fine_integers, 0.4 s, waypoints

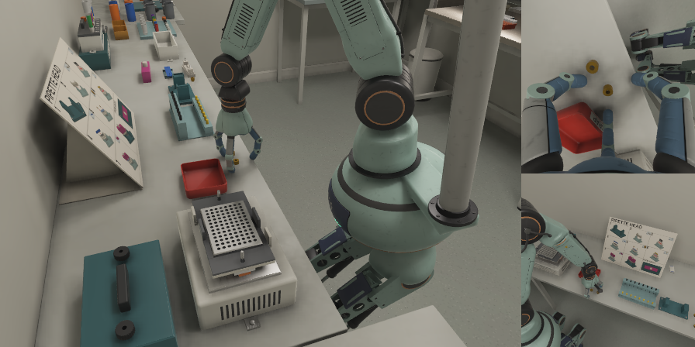R 278 -137 16, 0 0 -100, -65 76 0, 73, tips 0 -42 143, 40 23 146, -40 23 145. Base. Camera 351 721 587, -13 -80 -59, -99 16 0
27760,-13746,1591,-10863,29465,16,7323,0,-4218,14312,3975,2287,14553,-3980,2269,14548,0,0,0

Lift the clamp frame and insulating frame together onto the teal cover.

27715,-13373,4936,-10947,29385,30,13825,0,-7670,14642,6782,3938,14670,-6739,3879,14669,21,-32,2
